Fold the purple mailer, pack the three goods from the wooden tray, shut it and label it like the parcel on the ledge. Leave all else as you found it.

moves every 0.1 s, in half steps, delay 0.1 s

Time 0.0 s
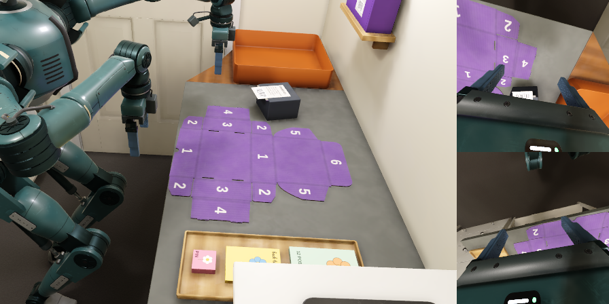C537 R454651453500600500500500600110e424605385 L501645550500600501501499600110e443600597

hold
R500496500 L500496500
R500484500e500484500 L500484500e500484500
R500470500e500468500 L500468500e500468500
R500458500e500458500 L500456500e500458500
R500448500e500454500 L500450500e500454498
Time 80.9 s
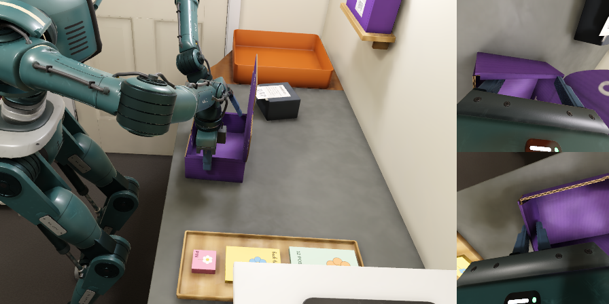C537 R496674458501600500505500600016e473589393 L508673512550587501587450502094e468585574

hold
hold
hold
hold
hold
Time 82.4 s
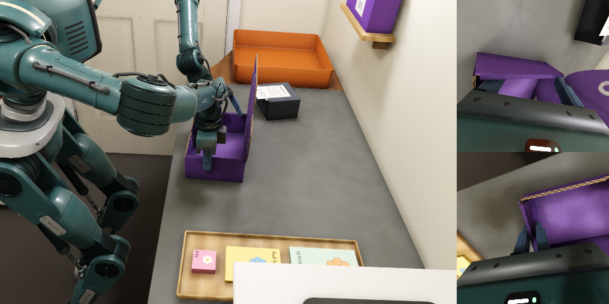C537 R496674457501600499505501600013e473589393 L508673512550587501587450502094e469585574

hold
hold
hold
hold
hold
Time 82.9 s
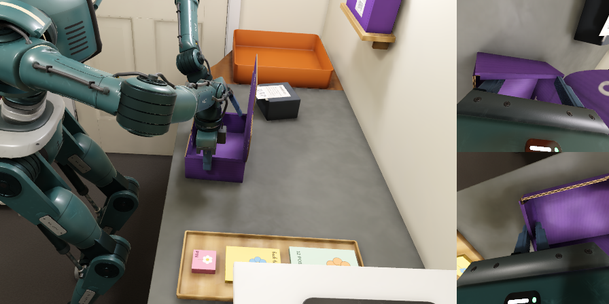C537 R496674457501600499505501600012e473589393 L508673512550587501587450502094e468585574

hold
hold
hold
hold
R502504496496502502510
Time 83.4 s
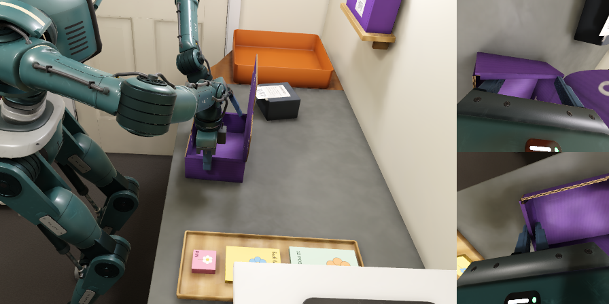C537 R496674457501600499505501600011e473589393 L508673512550587501587450502094e468585574

R500504494490500502523
R502502488480492503500
R503498484472482501524
R505496484472476499500
R507496486474474499520
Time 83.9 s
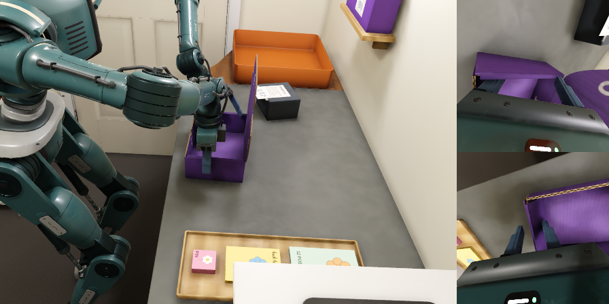C537 R495673455501599486499514599042e475587398 L508673512550587501587450502094e468585574

R511494486476472499500
R512494490478468497518e509482530
R514494489480466497500e507480524
R516494491484464497520e505484520
R520494491488464496500e500482506
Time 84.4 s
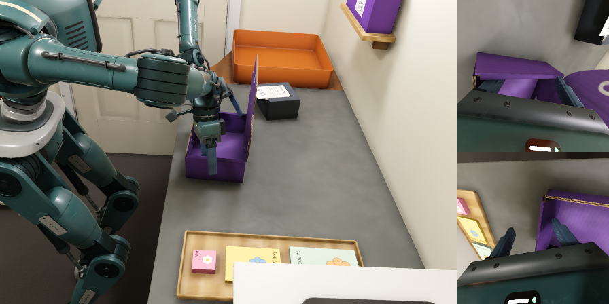C537 R497671452511594467473535590076e478583406 L508673512550587501587450502094e469585573

R520494493490462496500
R516496499492460496500
R514500503496462498500
R512504506496464500500
R510504506496466500500
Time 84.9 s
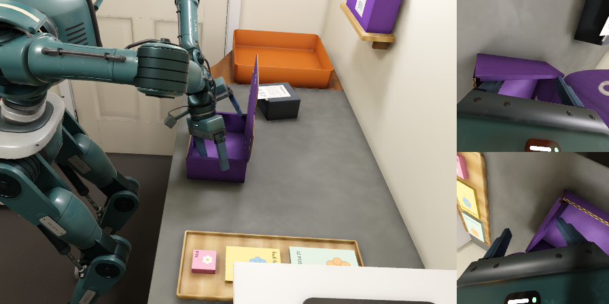C537 R501668452527591468445542572093e478579406 L508673512550587501587450502094e468585574

R510504506498466500500
R508504506498466500500
R508504506498466502500e498490496
R506504506496466502500e498486494
R506504506496464500500
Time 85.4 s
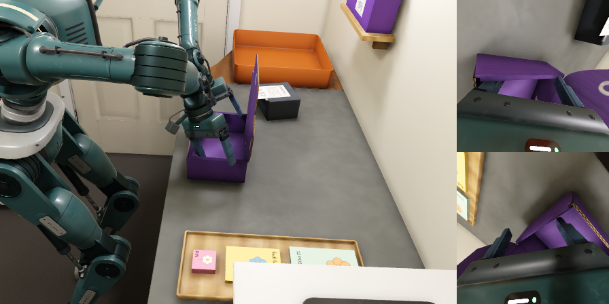C537 R503668455536590477426543552092e477578405 L508673512550587501587450503094e468585574

R504506506498466500500
R504506506498466502500e493504478
R504506504496466502500e493514474
R504504504496466502500
R502506504496468502500
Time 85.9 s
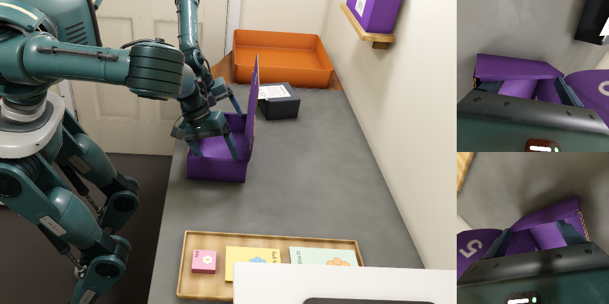C537 R503668458542590489414543526092e476578401 L508673512550587501587450503094e468585574

R502512500496480500500
R504518494
R504524492
R504528490
R506522490
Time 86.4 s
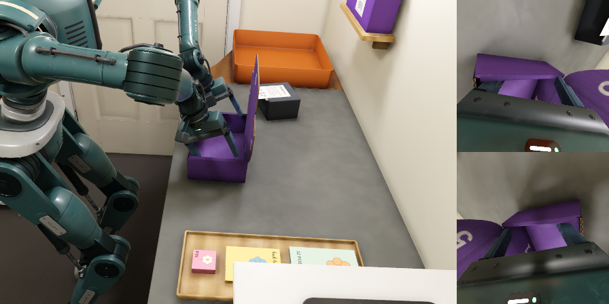C537 R503670460543590496411543512092e476579400 L508673512550587501587450503094e469585573

R506516490
hold
R502514490
hold
hold
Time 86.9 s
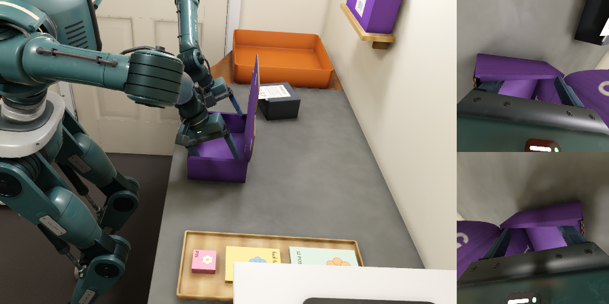C537 R504671460544590496411545512092e476580400 L508673512550587501587450503094e469585573

hold
R508508498498498498500
R514504505496496490504
R518506507495496484500
R518512505497498482500e504526510
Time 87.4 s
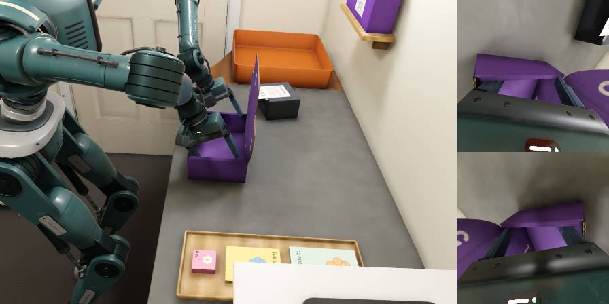C537 R504671460548588496413548510093e476581401 L508673512550587501587450503094e469585573

R512512496498500490500e500526496
R508506490e495522482
R505502486e493506484
R505504482498502500500e496498488
R505504480e496498490
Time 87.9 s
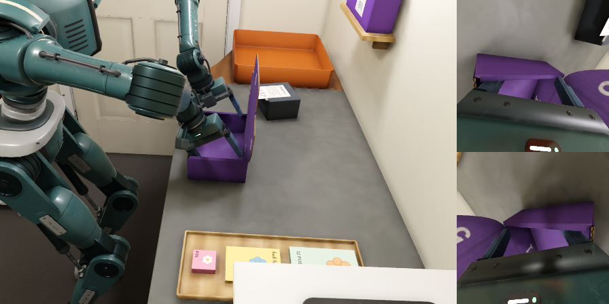C537 R506672460555583496417556508096e476585400 L508673512550587501587450503094e469585573

R503504480
hold
hold
R503514486
R503520486
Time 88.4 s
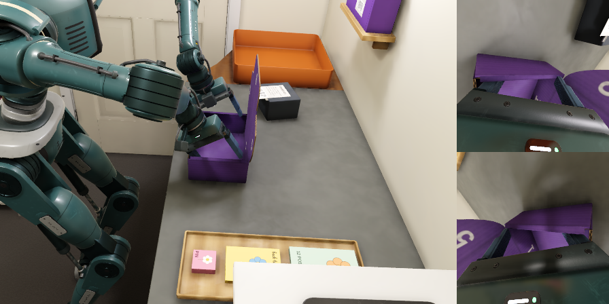C537 R506671459556583496418556510096e475585398 L508673511550587501587450504094e469585573

R503522486
hold
hold
hold
hold
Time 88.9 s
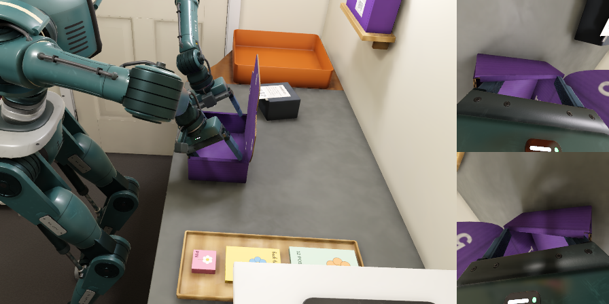C537 R506672458556583496418556509096e475586398 L508673511550587501587450504094e469585573

hold
hold
hold
hold
hold
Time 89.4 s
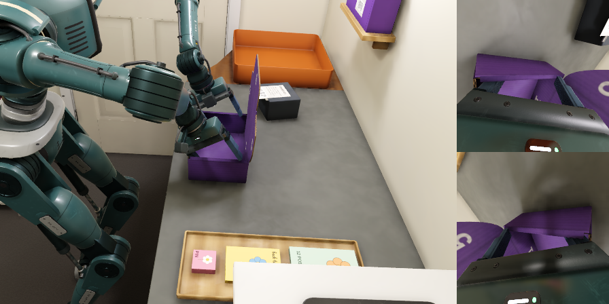C537 R506673458556583496418556509096e475586398 L508673511550587501587450504094e469585573

hold
R502520490498498504500
R502528490498498506500
R502538490496498510500
R500546490499498516500
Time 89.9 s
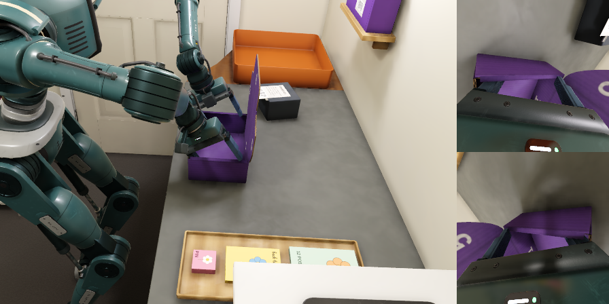C537 R506673458556583496417556509096e475586398 L508673511550587501587450504094e469585573

R500554490499498520500
R500558490499498522500
R500558490
R500558490
hold
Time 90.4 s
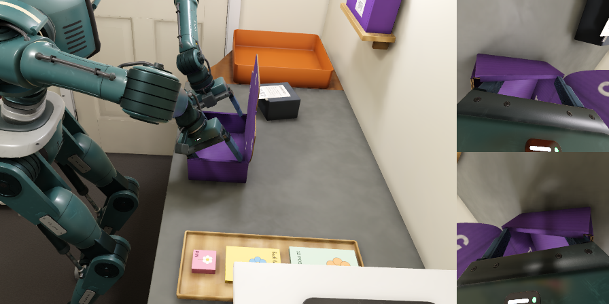C537 R506674458555584496417555509097e475587398 L508673511550587501587450504094e469585573

hold
R504546498499500516497 L498522500501500520500
R506534504498500512500 L502502494501498520500
R506518508 L501484482
R502500510503496516500 L501466472498502512460
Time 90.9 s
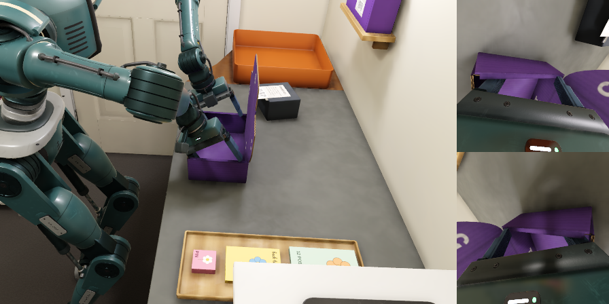C537 R507673458556583494418556508094e476587399 L508672511546589502588454505093e469584573

R497480516503498522497 L493438480495504514460
R493458522505498526500e500456504 L484420495489506520460e481446529
R489438518505498518500e494446494 L479418517487506524460
R486426505e487448484 L477426537485508525466
R483430481 L478444559485508525500
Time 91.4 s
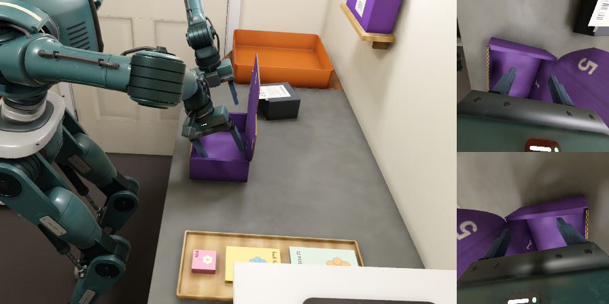C537 R506665462544590496410544508092e475578399 L506656509532594495595468504061e466574577

R483440461 L479460575487506522500
R484462439500504500500 L477470581487506522500
R489482424502508500500 L477474581487508522500
R493496418508518502500 L479474583487508522500e444508554
R497500416514528501518 L481476577489508522500e451504542
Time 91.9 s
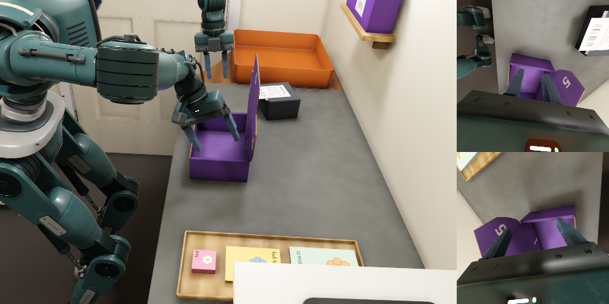C537 R502651450543590496410543511092e466570385 L500643529511598481599489501036e450573598

R507502416516534501500 L488484548493504514500
R517504419516534503500e444512444
R533504423516534503500
R545502428514534501500
R554502436514534501500
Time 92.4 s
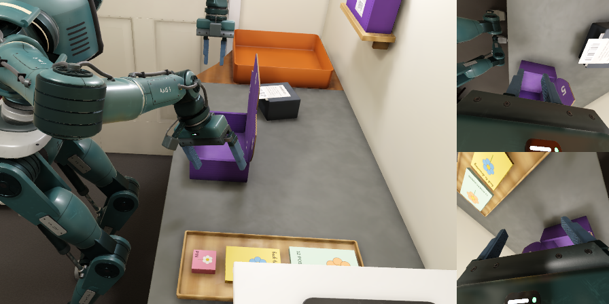C537 R505651428540592498417537543110e451574367 L497640540500597475600500498036e443574604

R562502444516534501500
R564502446516534501500
R564504446514536501500
R566504448514536501500e514502509
R566504448514534501500e518500513
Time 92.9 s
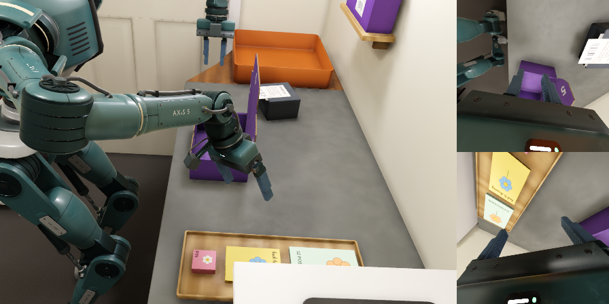C537 R521652412537593498436527572110e448577365 L497640540500597475600500498036e443574604

R564504448514534501500
R562502448514534501500
R562502448514534503500
R564504446514534501500
R564510448514534501500
